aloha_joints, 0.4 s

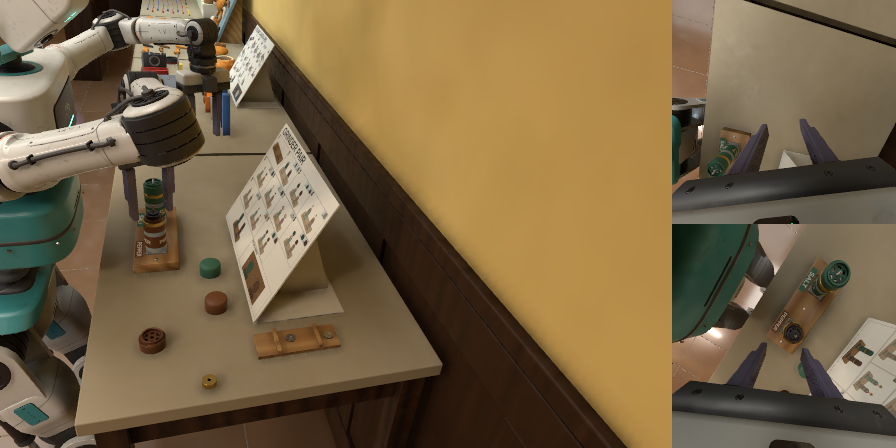R joints 112 25 -95 127 -70 78 -16, 281 -40 148, -2 6 -100, 90 43 1, 63. L joints 110 62 -95 108 -77 99 -20, 420 300 183, 0 0 -100, 92 38 0, 58. Torso joints 361. Base. Camera 320 -1003 693, 31 80 -51, 95 -30 11
[1.918, 1.078, -1.656, 1.890, -1.343, 1.725, -0.354, 0.45, 1.960, 0.431, -1.660, 2.214, -1.229, 1.359, -0.274, 0.49, 0.361, 0.000, 0.000, 0.000]

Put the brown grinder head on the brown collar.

[1.917, 1.077, -1.657, 1.890, -1.345, 1.725, -0.353, 0.45, 1.899, 0.879, -1.743, 2.408, -1.308, 1.408, -0.711, 0.49, 0.362, 0.000, 0.000, 0.000]
